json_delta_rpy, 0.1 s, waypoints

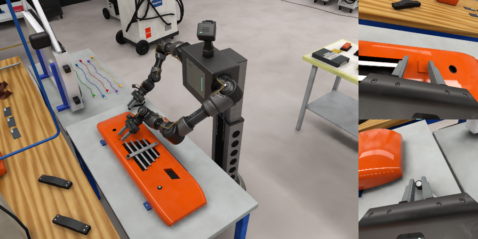R 431 -486 24, 83 11 -55, 13 -99 0, 18. L 602 -114 93, 84 2 -55, 1 -100 -2, 51. Base. Camera 851 1315 1344, -32 -71 -63, -89 45 -4

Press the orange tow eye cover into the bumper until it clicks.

{"right": {"position": {"x": 8.5, "y": 12.1, "z": 30.6}, "rotation": {"roll": 0.0, "pitch": -0.1, "yaw": 0.0}, "grip": 0.00}, "left": {"position": {"x": -1.3, "y": 6.7, "z": -20.8}, "rotation": {"roll": 0.2, "pitch": -0.1, "yaw": -0.5}}, "base": {"forward": 0.2, "left": 0.0, "turn_left": -0.1}}
